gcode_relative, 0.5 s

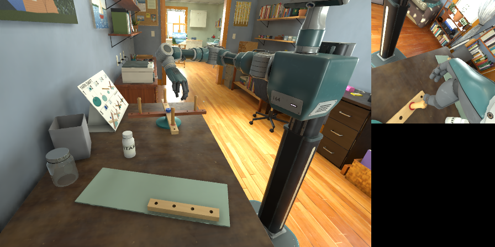R 375 -354 1022, -3 4 -100, -25 97 5, 39, tips 16 19 125, 21 73 125, 4 74 125, -10 43 56, -22 42 51. Base. Camera 712 452 1318, -37 -81 -46, -91 40 3

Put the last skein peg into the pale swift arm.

G91 G1 X-21.4 Y13.7 Z23.8 A0.0 B0.0 C0.0 S38.7
